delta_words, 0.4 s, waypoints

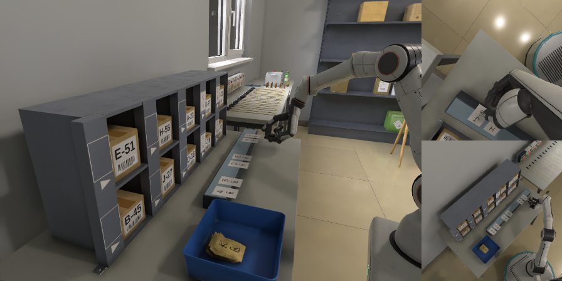R 283 409 1183, -83 48 28, 46 88 -14, 16, tips 22 48 176, 34 85 178, 9 85 178, -14 57 94, -30 55 85. Base. Camera 485, 0 36 93, 100 -1 0

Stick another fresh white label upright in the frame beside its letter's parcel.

R left 19 down 25 away 7 tipaway 0 close 7t500504500i500495500m500495500r500500500l501500500 B500500500
